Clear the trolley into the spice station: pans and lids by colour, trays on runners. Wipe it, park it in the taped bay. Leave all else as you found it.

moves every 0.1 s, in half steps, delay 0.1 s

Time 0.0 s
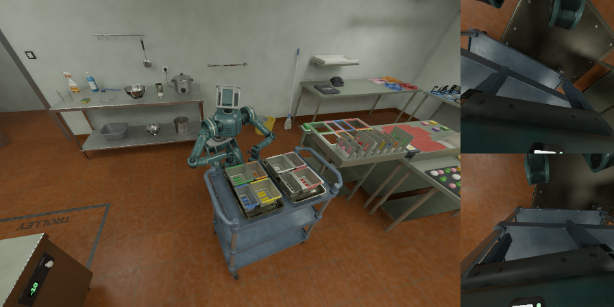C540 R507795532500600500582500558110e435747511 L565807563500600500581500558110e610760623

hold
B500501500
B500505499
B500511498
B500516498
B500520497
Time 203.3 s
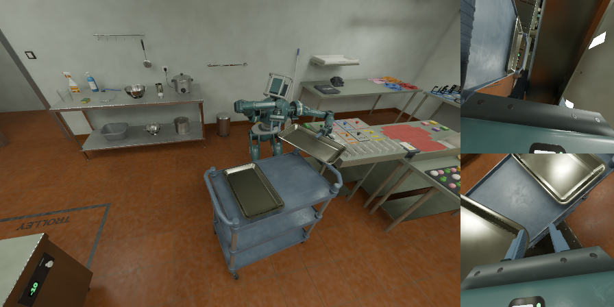C540 R594697548491582444401500517047e524659576 L677708544427500432501400499036e747709650

L559494576498486501500e483404603
L569494584497482502500
L574494588495482503500
L570500586497482502500
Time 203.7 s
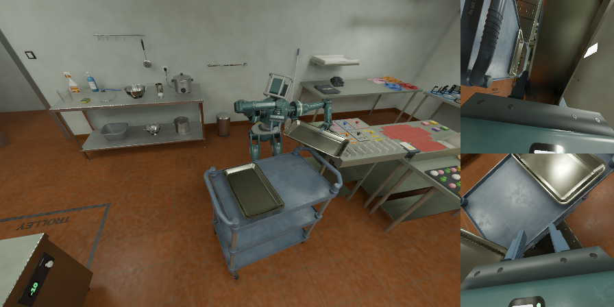C540 R594698547490582444401500517047e524659576 L691707562435502424500400498036e744689675

L549498561497488502500
L522496526
L506496506495500503500
L503496501
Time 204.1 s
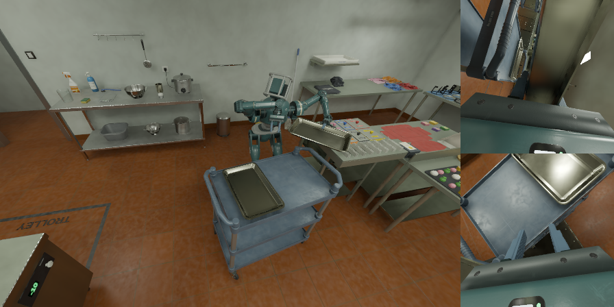C540 R594697548490582444401500517047e524659576 L702708575443502418500400498036e735678689

hold
hold
hold
hold
hold
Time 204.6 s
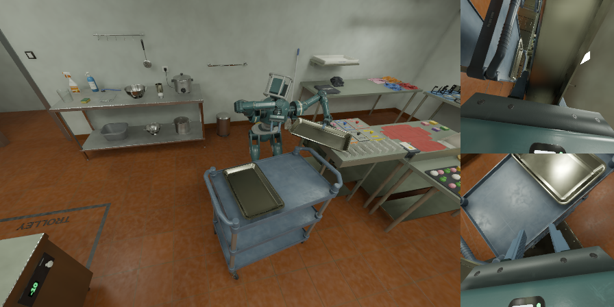C540 R594697548490582443401500517047e524659576 L702708575443501418500400498036e735678689

hold
L500494500
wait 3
B496503503
B488508509
B477514517
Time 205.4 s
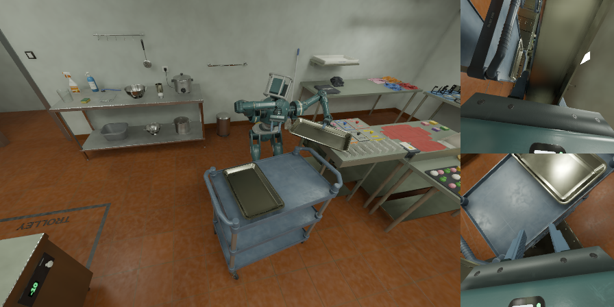C540 R596698549491582444401500516047e526659577 L704708578444502417500400498036e735678693

L502494506 B467521524
B459526530
B454529534
L501496502494500502500 B450530537
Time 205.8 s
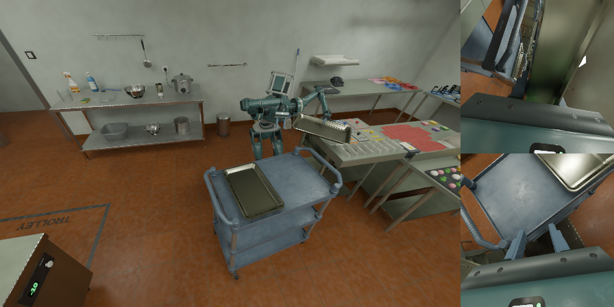C540 R610698565495582443400500508047e536659585 L716708601450502413500400498036e738678714

B450530537
B452530536
B455528533
B461524529
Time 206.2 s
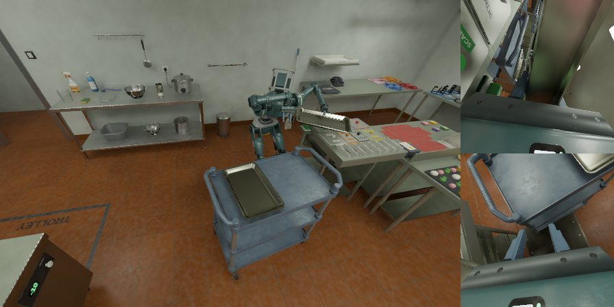C540 R629697589502582443400500497047e554659601 L730708638460501408500400499036e739679752

B470518522
B480512515
B491506507
B498504507
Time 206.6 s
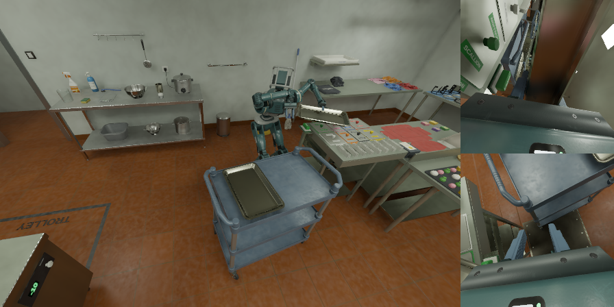C540 R638697604505582443400500491047e564659613 L736708659466501406500400499036e738679777

L498496497 B501506515
B500512529
B497518543
B496523555
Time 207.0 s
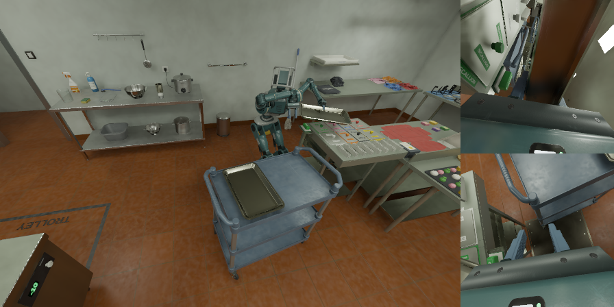C540 R648698606509582444401500484047e571659611 L742708667472501404500400499036e737679784

L502496503494500502500 B495526562
B495529569
B495530571
B495530570
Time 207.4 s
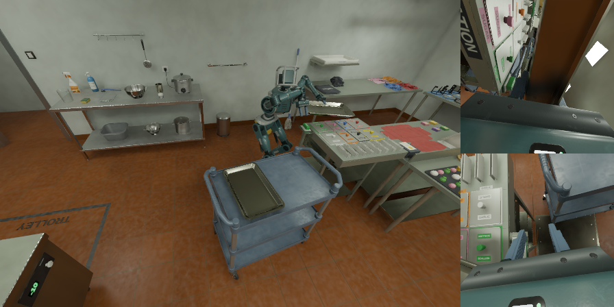C540 R683697622521582447407500462047e609659610 L760708703495500400500400500036e728679817

B495528568
R498500501 L497494499 B495525561
L496494498496500500500 B496522553
B497518543
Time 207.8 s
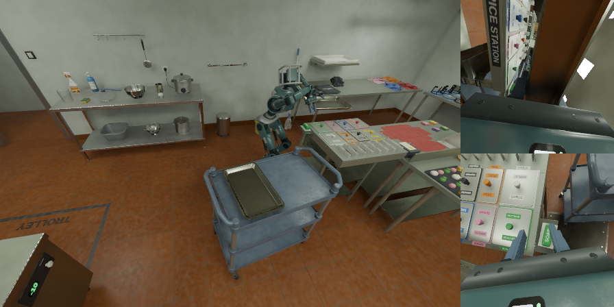C540 R706698640530582451415500447047e632659613 L768708732512500401500400500036e718679837

B499512529
B500506515
hold
hold
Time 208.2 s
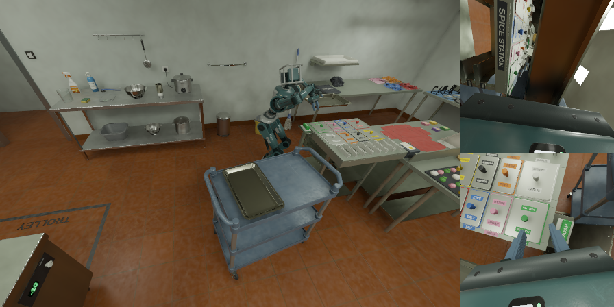C540 R715698648534582454420500440047e647659618 L770708745520500402500400500036e710679848

hold
hold
hold
L498544501
L499590503
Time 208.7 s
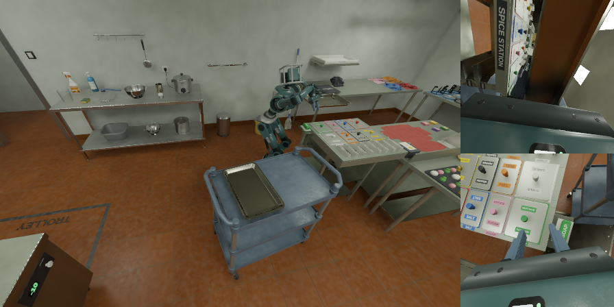C540 R715698648534582454420500441047e646659617 L770708745520500402500400500036e710679848

L502604503
L499602503
L497602502
L499604503
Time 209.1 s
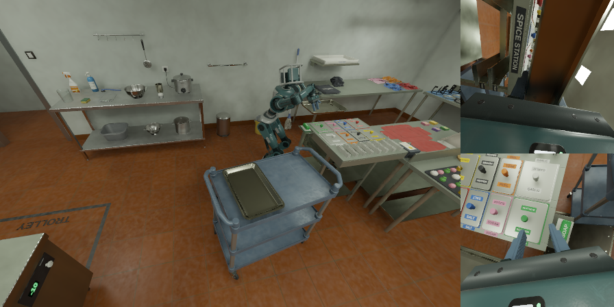C540 R715698648534582454420500441047e646659617 L770733746520499402500400501036e723690846

L499602503
L499602503
L499600503
L499602503
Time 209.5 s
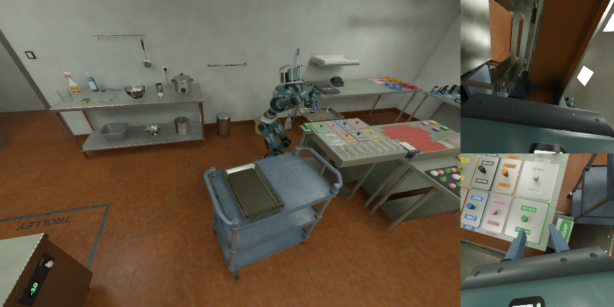C540 R715698648534582454420500441047e646659617 L770757746520499402500400501036e735701840

L499602503
L498600501
L501596497
L502588492
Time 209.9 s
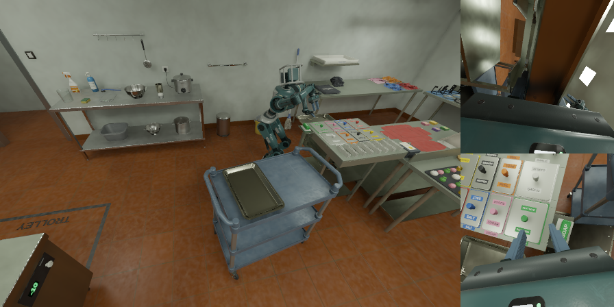C540 R715698648534582454420500441047e646659617 L771778747520500402500400500036e743712834

L503574479
L504556466e520550454
L509528451
L513506439494502499500
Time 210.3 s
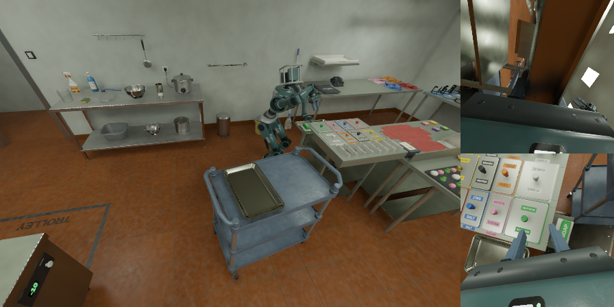C540 R715697648534582454420500441047e646659617 L771796743520500402501400500036e748727823

L514496429
L515496424
L517496415
L517498408
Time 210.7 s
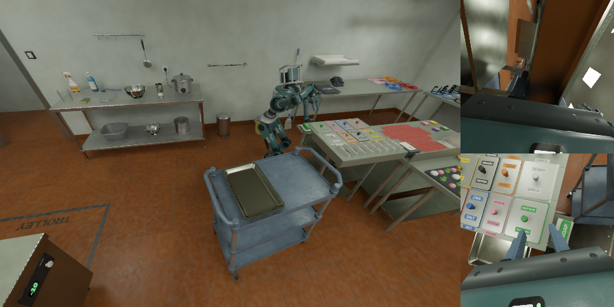C540 R715698648534582454420500441047e646659617 L775797725519500402500400500036e752733813

L518498403
L518498403
L519498404e515524431
L520498402
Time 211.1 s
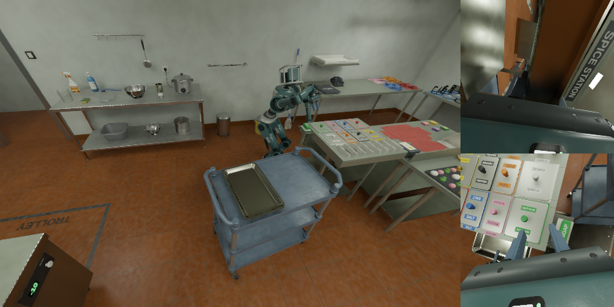C540 R715698648534582454420500441047e646659617 L779798706519500402500400500036e754739804

L518500403
L518498403
L518498403496500498500
L520498402
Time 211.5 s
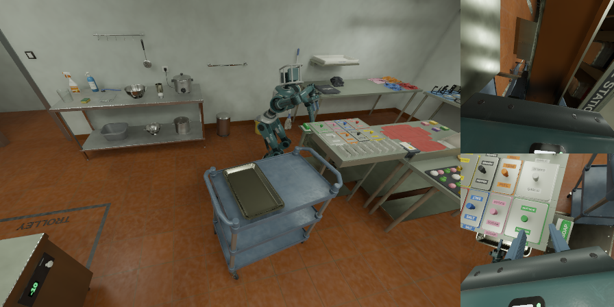C540 R715698648534582454420500441047e646659617 L783799682519500402500400500036e756745782

L520498402
L519498407
L512498430e483504423
L508496457e487500447
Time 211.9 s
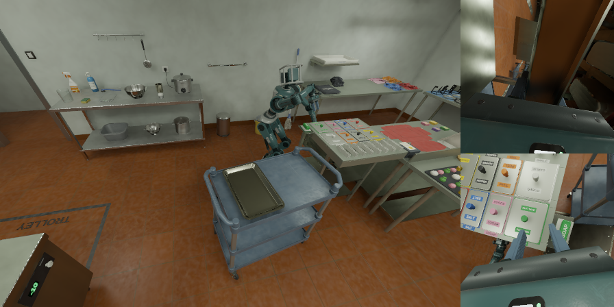C540 R715698648534582454420500441047e646659617 L787800663519500402500400500036e753748766

L504500481e486502471
L502502492e485504481
L500506496e485506484
L501506497e486506485
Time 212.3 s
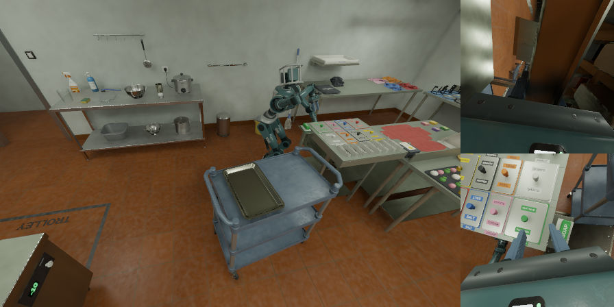C540 R715698648534582454420500441047e646659617 L788801656519500402500400500036e751749758

Le489506490
hold
hold
R521532532495488508490 L498508501500500500525
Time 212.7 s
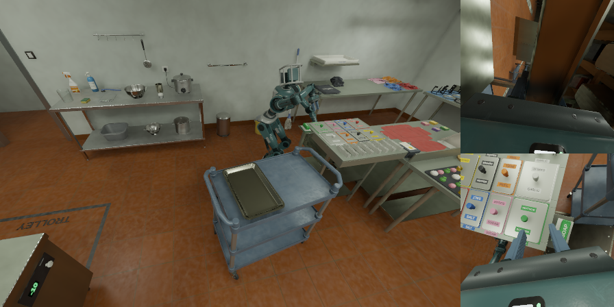C540 R714697648534582454420500441047e646659617 L789801656519500402500400500036e751749756

R541564564494476516500
R552576576493472519500
R549574573493472519500
R547572572494472516500
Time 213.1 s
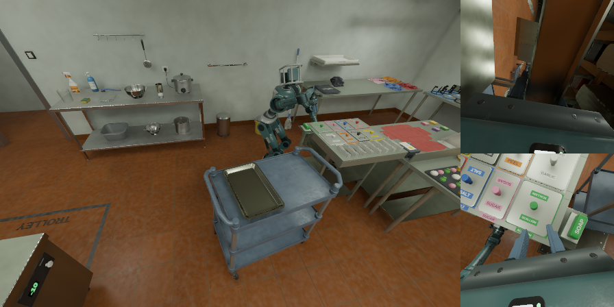C540 R723711661532584455432488428037e661660623 L789801656519501402500400499042e751748757

R542564568493474514500e576514548
R527542545497482509500e546506535
R511518517e516504511 L498502508
L491502541
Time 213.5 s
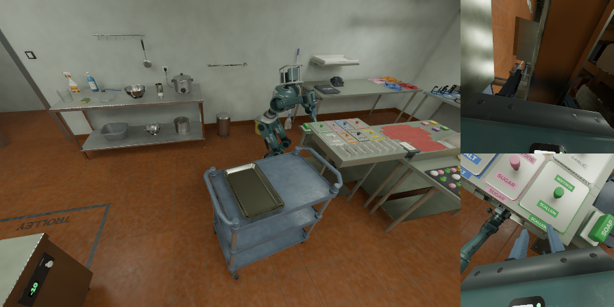C540 R731722673531585457445479419037e677663633 L788802656519500402500400500061e750749755

R500498500500500500500 L485500581
L484500596
L481500596
L480494594
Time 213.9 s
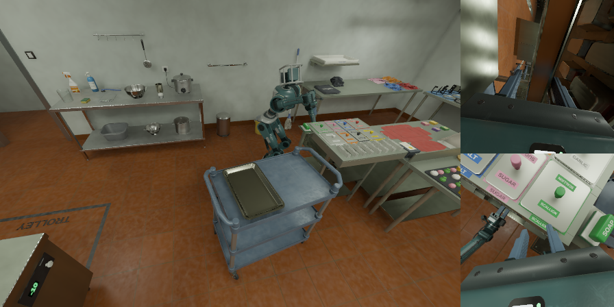C540 R731722673531585457445479419037e677663633 L785802673520500402500400500061e754748772

L480482591
R500500500 L487448568498500501500
L493412545e516442580
L497390521e516434568
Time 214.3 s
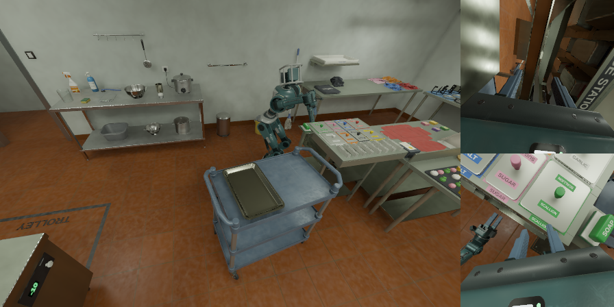C540 R731722673531585457445479419037e677663633 L782794690520500402500400500061e756742793

L497384507e511436557
L500380500
L501380502
L499380503
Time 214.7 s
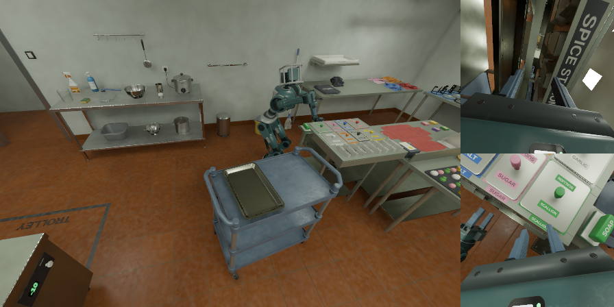C540 R731722673531585457445479419037e677663633 L781768692520500402500400500061e758728806

L499382503
L501382502e495452532
L501382502e493454530
L501382502e492464524
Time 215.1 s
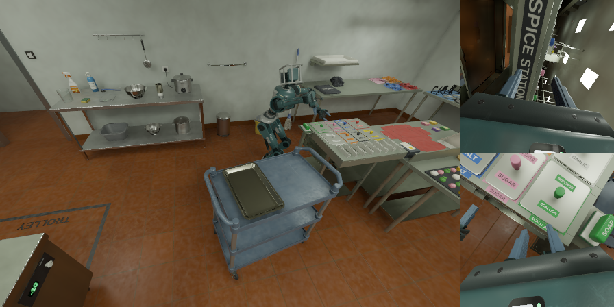C540 R731722673531585457445479419037e677663633 L781741693519500402500400500061e757717816

L500384500498500501516e495464518
L506380494494500502500
L510384482489500502500
L519408459476502504500
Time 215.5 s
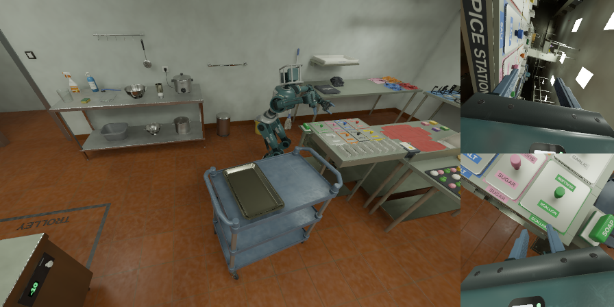C540 R731722673531585457445479419037e677663633 L782711692519496402501400504077e757707819

L528434439464504504500e532552434
L532452434460506504500e533552422
L523460440463512498500e531520426
L512466445469518492500e529496427
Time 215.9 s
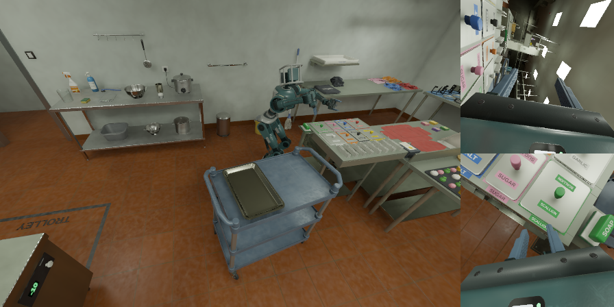C540 R731722673531585457445479419037e677663633 L788700680515473405503404528077e762714807

L507472445470522491500e527490421
L501478440476534485500
L491488434485546476500
L478502440502552473500
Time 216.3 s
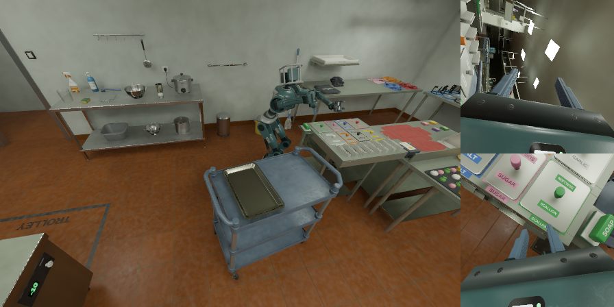C540 R731722673531585457445479419037e677663633 L789693667490454412502411546077e768712789

L470518450521550470500
L471530462536542472500
L469538467548532474500
L471542473557520478500e489424457
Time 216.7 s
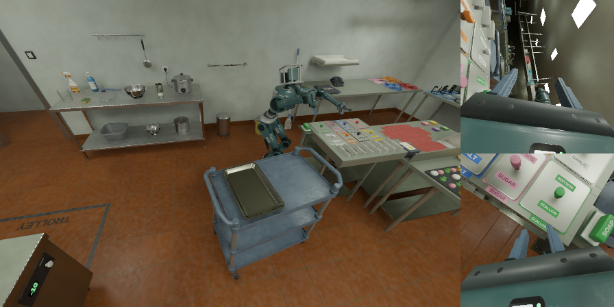C540 R731722673531585457445479419037e677663633 L782699656451477416496404529077e770701767

L473544480562510482500
L474542486561502484500
L476542489556496488500
L487528494537496491500
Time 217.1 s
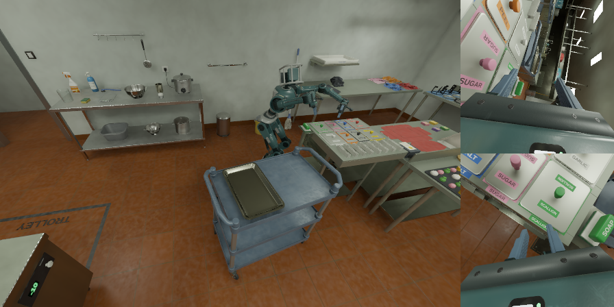C540 R731722673531585457445479419037e677663633 L776708652445523419484403484077e767685759

L493512497517498496500
hold
hold
L500498500
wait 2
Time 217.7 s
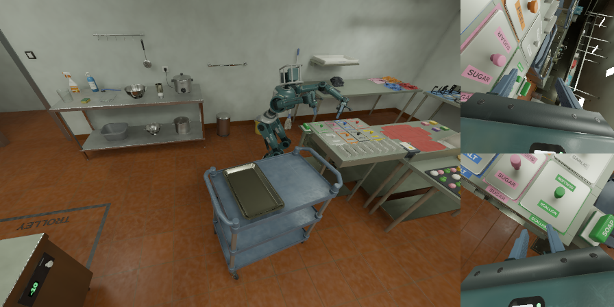C540 R731722673531585457445479419037e677663633 L774711651447534422481406472077e765679757

hold
hold
hold
L501502497
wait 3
B499499498
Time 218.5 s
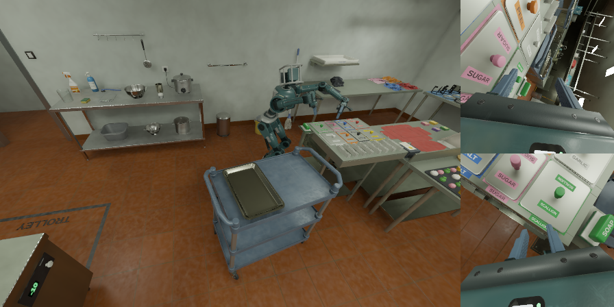C540 R731722673531585457445479419037e677663633 L774711651447534422481406472077e765679756

B496496494
B492491488
B488487481
B483483474
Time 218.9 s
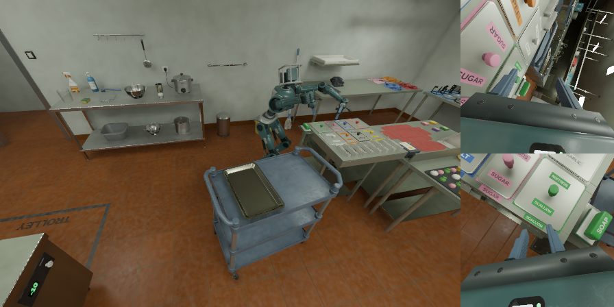C540 R726722670530585456443479420037e673663632 L769711647445534423481406472077e763679754

B479479468
B475475463
B472472459
B470469455
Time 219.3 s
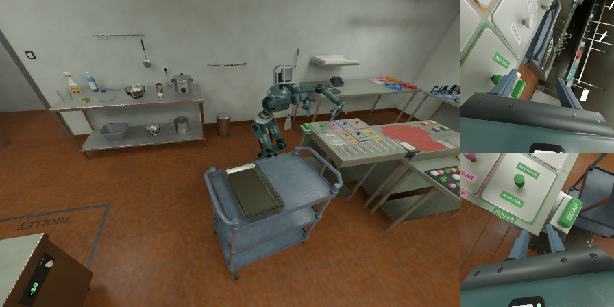C540 R705723660525585453435479427037e650663628 L745711632438534430478406475077e751679741

B468468451
B466467448
B464466447
B464465448
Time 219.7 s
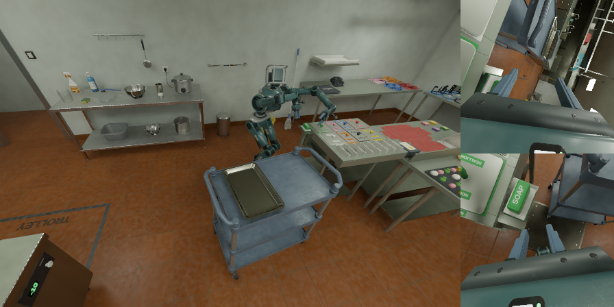C540 R668723648517585450423479439037e604663626 L702711614426534442474406479077e725679717

B465466449
B466467449
L501500502 B468468451
B470470455
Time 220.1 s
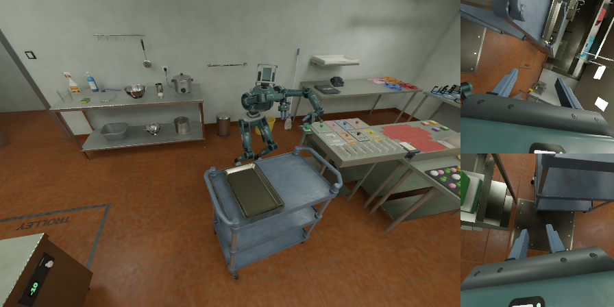C540 R632722644509585448415479452037e566663632 L661711604418534454471406483077e700679703

B472472458
B475475462
B479479469
B483483475
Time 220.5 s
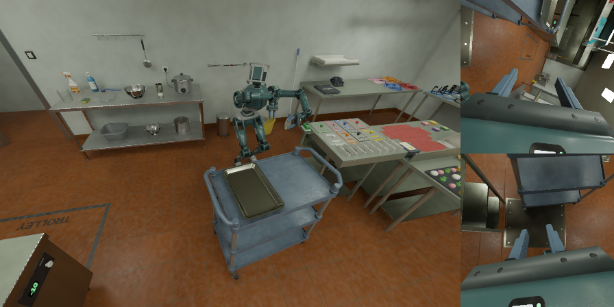C540 R608722643503585447410479461037e544663638 L633711601414534463469406486077e684679696

B488487480
B492492486
B496496494
B501498499
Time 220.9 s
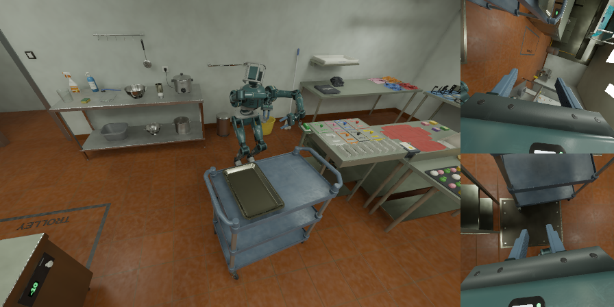C540 R596722644500585447408479466037e530663643 L618711601412534468468406488077e673679692

B507496500
B513492500
B518487500
B523483500
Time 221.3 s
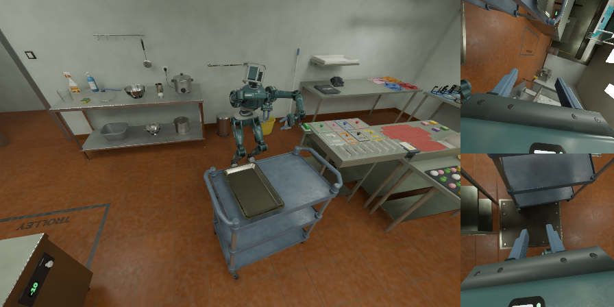C540 R596722640500585447408479466037e529663640 L618711596412534467469406488077e673679689

B528479500
B533476499
B538474499
B542471500
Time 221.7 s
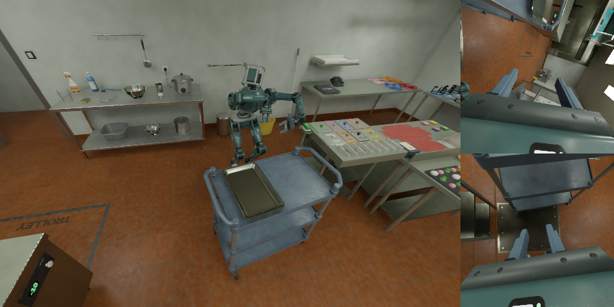C540 R591722624500585447408479467037e525663625 L613711580412534468468406488077e668679674

B545469500
B548466499
B550465499
B551464499
